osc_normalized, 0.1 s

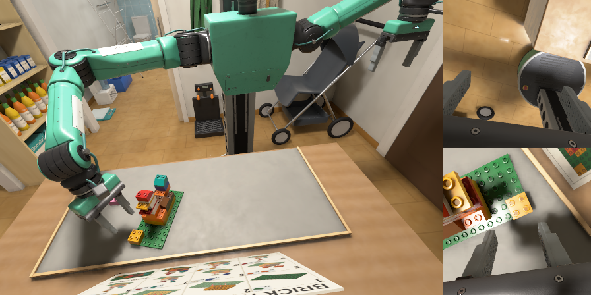R 616 -500 84, 16 23 -96, 83 -56 1, 50. L 397 369 320, 0 0 -100, 0 -100 0, 110. Base. Camera 954 -251 567, -76 9 -65, 17 98 -7

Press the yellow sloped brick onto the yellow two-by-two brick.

[-0.080, -0.069, 0.011, -0.010, 0.023, -0.224, 0.08, 0.000, 0.000, 0.000, 0.000, 0.000, 0.000, -1.00, 0.000, 0.000, 0.000]
